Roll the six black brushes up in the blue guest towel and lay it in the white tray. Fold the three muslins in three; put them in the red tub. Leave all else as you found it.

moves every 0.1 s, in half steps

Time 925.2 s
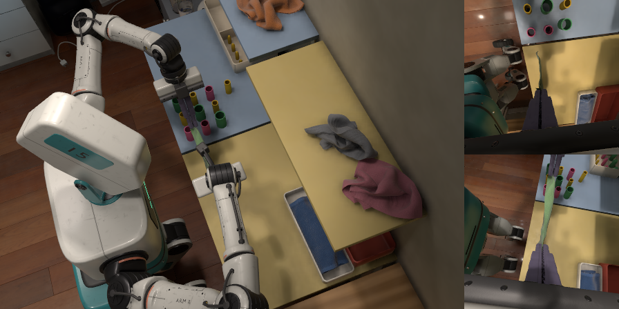C562 R456817399485591538593500537002e478749299 L438816446513594468593499537002e368771506

R489466507500502500500 L494466508
R490472505500502500500 L493474505500502500500
R493480505500502500500 L495480503
R495486503 L496486505
R499492502500502500500 L497492503
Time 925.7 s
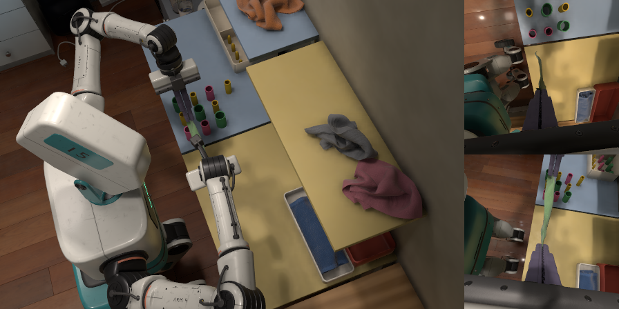C562 R454810400486591538593500536002e477746300 L437810447513594468593499536002e367770505

R500496500
L500498500502502501500
hold
L500500500500500500500
hold
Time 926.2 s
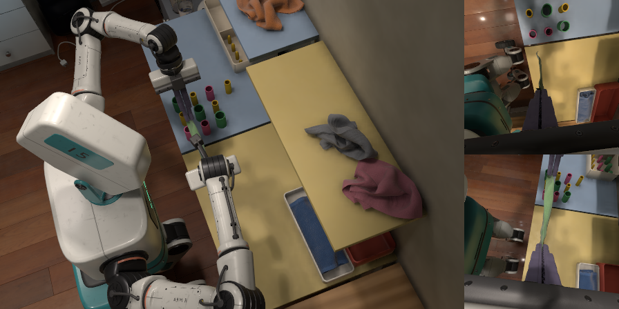C562 R454810400486591538594500535002e477746300 L437810447513594468593500536002e367770505

hold
R500500500
hold
hold
hold
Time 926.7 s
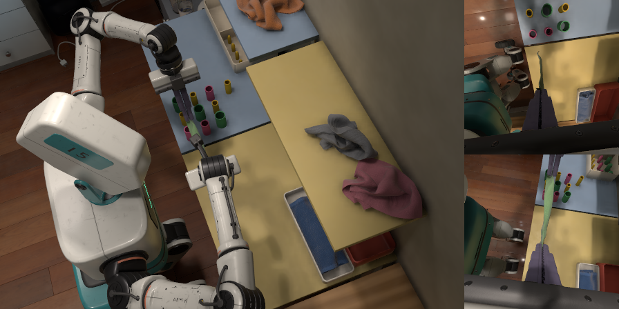C562 R454810400486591538594500535002e477746300 L437810447513594468593499536002e367770505

hold
hold
hold
hold
hold
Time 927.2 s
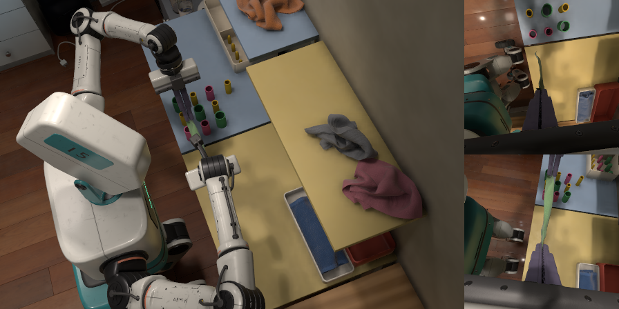C562 R454810400486591538594500535002e477746300 L437810447513594468593500536002e367770505

hold
hold
hold
hold
hold
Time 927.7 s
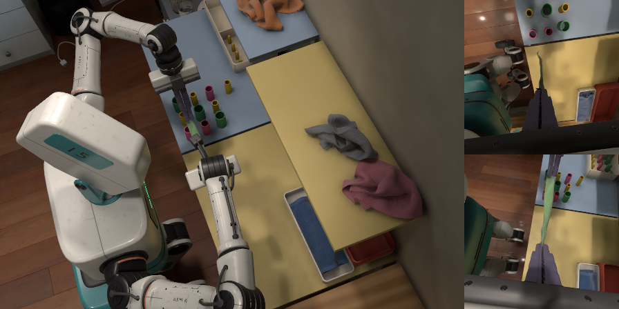C562 R454810400486591538594500535002e477746300 L437810447513594468593499536002e367770505

hold
hold
hold
hold
R488500495499500504500 L488500495499500504500
